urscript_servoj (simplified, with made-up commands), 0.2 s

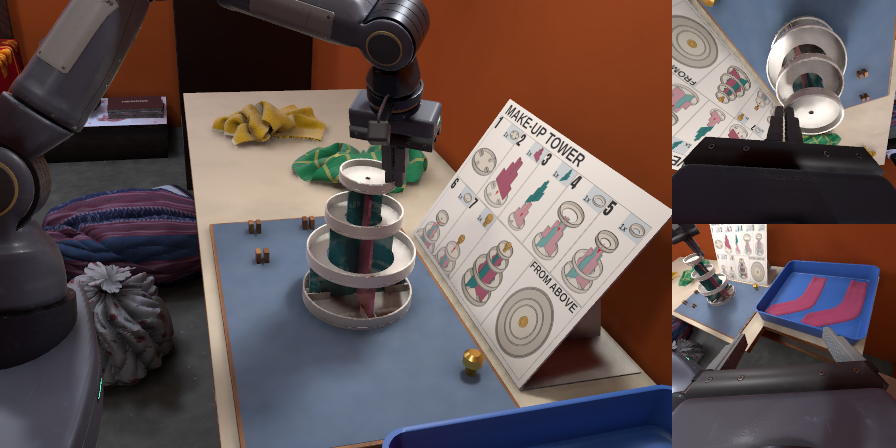R joints 49 -5 -7 115 50 71 66, 354 -364 275, 66 54 -52, 58 -81 -11, 110. L joints 7 35 27 78 -55 78 90, 566 245 232, 17 28 -95, -87 49 -1, 3. Torso joints 500. Camera 348 -528 600, 15 86 -49, 99 -15 5
right: servoj([0.8578, -0.0936, -0.1181, 2.0153, 0.8752, 1.2397, 1.1511])
right: rq_move(0)
left: servoj([0.1241, 0.6094, 0.4768, 1.3601, -0.9515, 1.3626, 1.5791])
left: rq_move(248)
set_torso([0.500])

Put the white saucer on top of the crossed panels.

left: servoj([0.1279, 0.6145, 0.4721, 1.3737, -0.9542, 1.3455, 1.5876])
left: rq_move(255)
